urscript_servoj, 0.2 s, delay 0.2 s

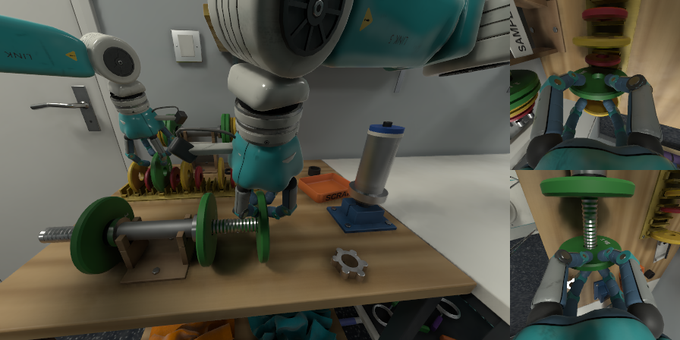R joints 81 34 -78 125 -116 96 -20, 370 -85 102, 33 -8 -94, 53 -81 25, 14, tips 0 -14 121, 14 0 122, 0 14 122, -14 0 121. L joints 79 31 -68 67 -111 74 -92, 628 118 107, 33 -6 -94, -77 -59 -23, 41, tips 0 27 123, 27 0 123, 0 -27 123, -27 0 123. Torso joints 426. Base. Head -14 24. Camera 167 -23 253, 89 -22 -40, -25 -97 0
servoj([1.4101, 0.6006, -1.3697, 2.1752, -2.0304, 1.6721, -0.3414]) # right
rq_move(227) # right
set_thumb([0.000, -0.014, 0.121]) # right
set_index([0.014, 0.000, 0.122]) # right
set_middle([0.000, 0.014, 0.122]) # right
set_ring([-0.014, 0.000, 0.121]) # right
servoj([1.3818, 0.5354, -1.1834, 1.1724, -1.9419, 1.2980, -1.5992]) # left
rq_move(172) # left
set_thumb([0.000, 0.027, 0.123]) # left
set_index([0.027, 0.000, 0.123]) # left
set_middle([0.000, -0.027, 0.123]) # left
set_ring([-0.027, 0.000, 0.123]) # left
set_torso([0.426])
set_base([0.000, 0.000, 0.0000])
set_head([-0.2478, 0.4151])

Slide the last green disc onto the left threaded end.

servoj([1.4158, 0.5860, -1.3662, 2.1668, -2.0265, 1.6767, -0.3372]) # right
rq_move(255) # right
set_thumb([0.001, 0.005, 0.110]) # right
set_index([-0.015, -0.002, 0.102]) # right
set_middle([0.003, -0.013, 0.103]) # right
set_ring([0.013, -0.002, 0.102]) # right
servoj([1.3814, 0.5367, -1.1832, 1.1751, -1.9422, 1.2981, -1.5980]) # left
rq_move(182) # left
set_thumb([0.000, 0.023, 0.123]) # left
set_index([0.023, 0.000, 0.123]) # left
set_middle([0.000, -0.022, 0.123]) # left
set_ring([-0.023, 0.000, 0.123]) # left
set_base([0.000, 0.000, 0.0001])
